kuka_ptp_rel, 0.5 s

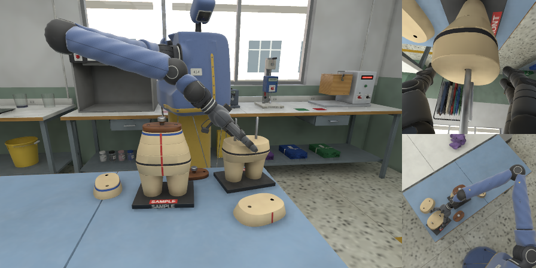R joints 102 52 -114 117 -29 9 -11, 738 -69 173, 18 70 -69, -98 22 -3, 147, tips 0 -85 177, 15 85 178, -15 85 178. Torso joints 679. Base. Camera 1450 -513 445, -90 34 -29, 35 94 0

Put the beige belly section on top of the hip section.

PTP_REL {A1 4.70, A2 0.51, A3 1.11, A4 -1.62, A5 -4.01, A6 8.14, A7 -0.10}
GRIP(149.8)
SET_thumb({thumb_x 0.0, thumb_y -0.9, thumb_z -0.1})
SET_torso({t1 0.8})
